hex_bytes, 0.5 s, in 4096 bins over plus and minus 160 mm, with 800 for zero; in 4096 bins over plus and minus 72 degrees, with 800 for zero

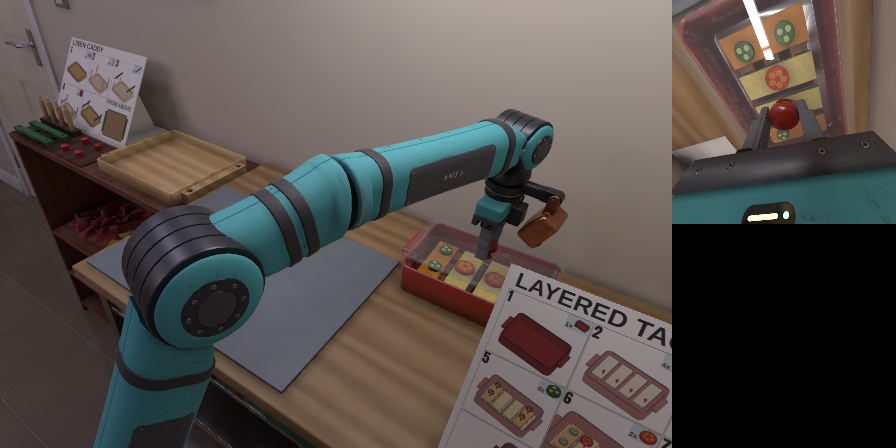R 307 510 669, 0 100 1, 65 0 76, 37. Camera 620, 2 57 82, 100 -3 0

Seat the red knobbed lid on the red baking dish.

7F48028DD800800800C07
